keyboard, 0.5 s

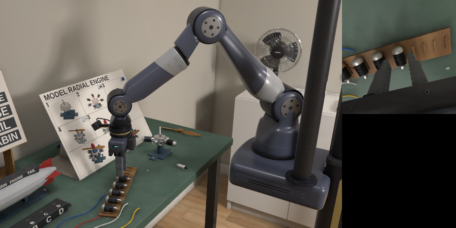R -146 575 1028, 0 100 0, 11 0 99, 31. Base. Camera 625, 1 35 94, 100 -2 0

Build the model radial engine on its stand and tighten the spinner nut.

> f23 x31
